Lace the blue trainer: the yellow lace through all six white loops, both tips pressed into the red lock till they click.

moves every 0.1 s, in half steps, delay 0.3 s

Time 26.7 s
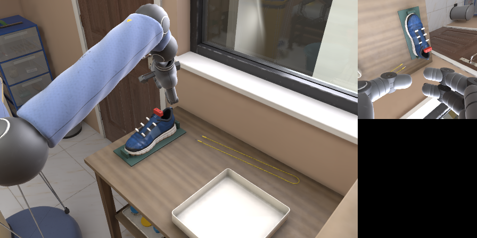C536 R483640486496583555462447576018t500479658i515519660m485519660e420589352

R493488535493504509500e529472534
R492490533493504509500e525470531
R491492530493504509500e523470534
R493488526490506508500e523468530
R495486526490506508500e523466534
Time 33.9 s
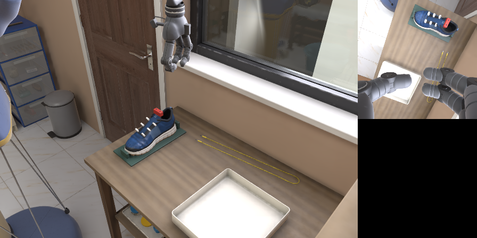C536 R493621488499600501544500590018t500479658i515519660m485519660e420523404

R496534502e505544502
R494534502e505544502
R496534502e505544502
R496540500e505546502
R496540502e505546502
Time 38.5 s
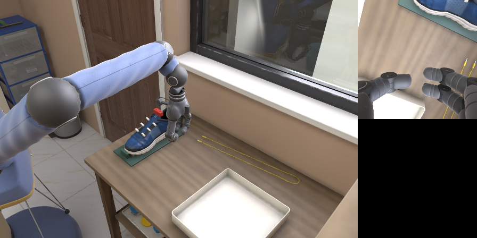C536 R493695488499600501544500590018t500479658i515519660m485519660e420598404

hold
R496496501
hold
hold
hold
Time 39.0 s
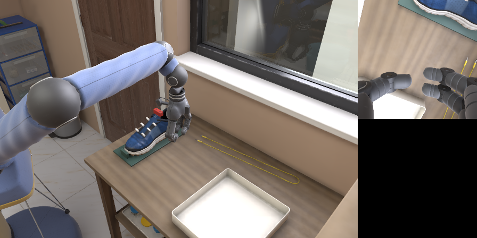C536 R493695488499600501544500590018t500479658i515519660m485519660e420598404

hold
R523524527500504500500
R547548552500506500500
R558562561498508500500e552530572
R558558561500508498500e548530572
R554554558500508498500
R556556559500508498500
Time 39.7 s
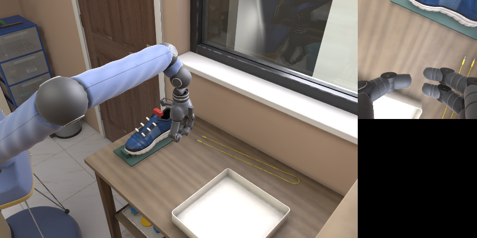C536 R498700494499600500547500589018t500479658i515519660m485519660e425601411

R556556561500508496500
R558558561500508496500e542546575
R556556561500508498500e537548579
R554554558500506498500e535552578
R545544547500504496500e529546564
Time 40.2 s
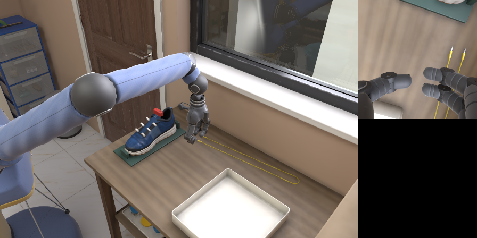C536 R513717510499600499553501585018t500479658i515519660m485519660e437610431

R530530534500504496500e519536544
R514512518e511522523
Re507512509
R498496502
hold
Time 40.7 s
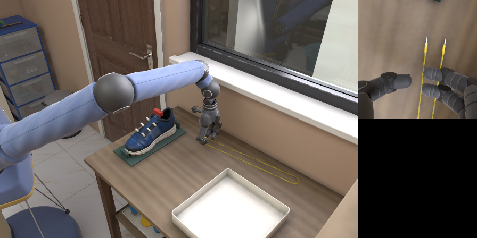C536 R527731523499600499558501581018t500479658i515519660m485519660e444620450

hold
hold
R500496500
hold
hold
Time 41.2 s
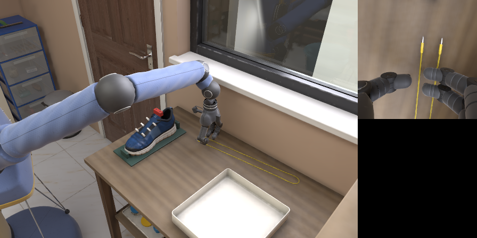C536 R527731524500600499558500581018t500479658i515519660m485519660e445621451

hold
R519510488502502500500
R541522476502504500500
R541524476500504500500
R528512485500504500500e517540510
R511502493e514532502
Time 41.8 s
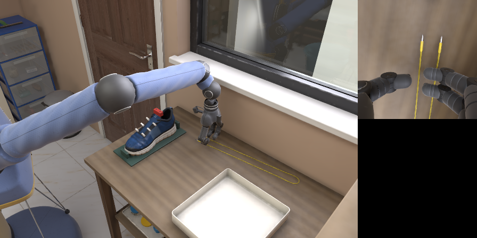C536 R529732523500600500559500581018t500479658i515519660m485519660e445622451

hold
hold
hold
hold
R498502500
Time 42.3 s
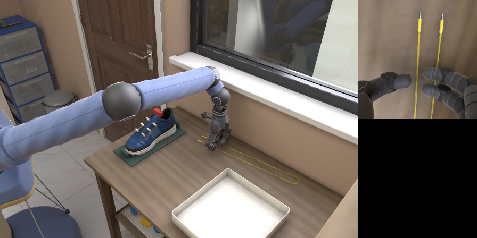C536 R536736519499600501561500579018t500479658i515519660m485519660e448628451

R498504500
R498504502
R498504502
R498504502
R496504500
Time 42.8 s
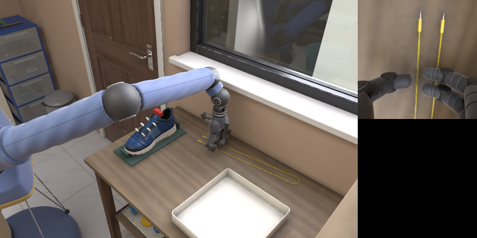C536 R536737519500600500561500580018t500479658i515519660m485519660e449629451

R496504500498500498500
R498504502
R498504502
R498504502
R498504500
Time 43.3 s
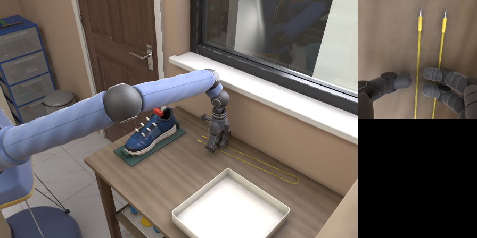C536 R536739519500600500561500580018t500479658i515519660m485519660e449630451

R498504500
R498504500
R498504502
R496504502
R498496500i500501500m500501500
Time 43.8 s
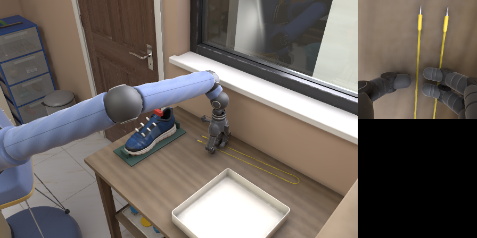C536 R536741520500600500561500580018t500479658i515519660m485519660e450631451

R498496500t500500501
hold
hold
hold
Rt500499500
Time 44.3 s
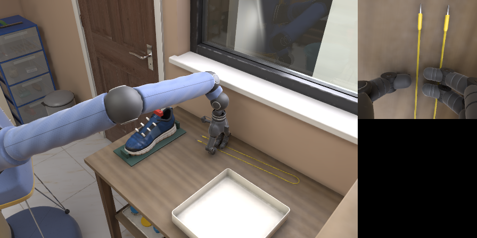C536 R536742520500600500561500580018t500479658i515519660m485520660e450631451

Rt500501500m500499500
R496498502t500505500i500496500m500495500
hold
Ri500496500m500495500
Rt500503500i500496500m500495500
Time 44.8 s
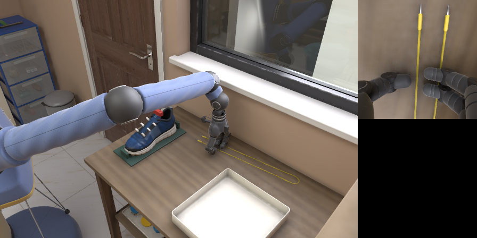C536 R536742520500600500561500580018t500479658i515520660m485520660e450631451

Rt500503500i500496500m500495500
Rt500503500i500496500m500495500
Rt500503500i500496500m500495500
R498500502t500503500i500496500m500495500
Rt500504500i500496500m500497500
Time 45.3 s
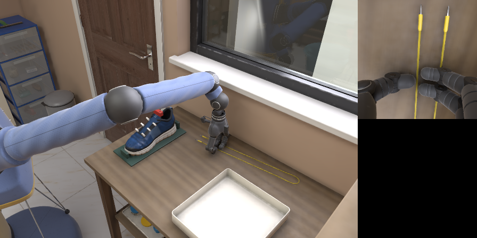C536 R536742520500600500561500580005t500485658i515514660m485512660e450631451

Ri500496500m500495500
R498498500t500504500i500496500
Rt500504501i500496501
Ri500496500m500498500
Rt500504500i500496500
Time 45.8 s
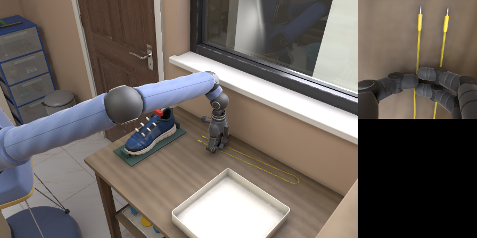C536 R536742520500600500561500580000t500490658i515508659m485506660e450632451

Rt500502498i500498499m500497498
Rt500505496i500496497m500494497
Rt500507495i500494496m500492496
hold
hold
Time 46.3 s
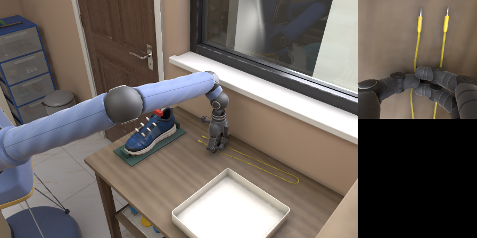C536 R536742520500600500561500580000t500492659i515505661m485505661e450631451

R496498502
hold
hold
R498498500
hold
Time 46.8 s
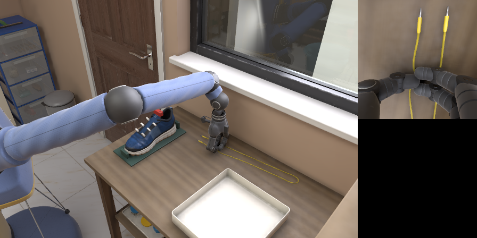C536 R536742520500600500561500580000t500492659i515505660m485504661e450631451

hold
R496490502
R494480503
R489466507
R487452509
R483436512
R478426516
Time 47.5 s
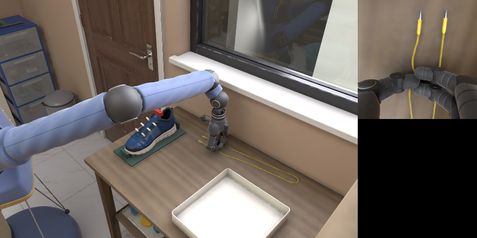C536 R536740520500600500561500580000t500492659i515505660m485504661e449631451

R470418519500498500500e480460514
R460416518500496498500e476454499
R447416504503494488500e470448446
R437426487506488481500
R435436473507484477500
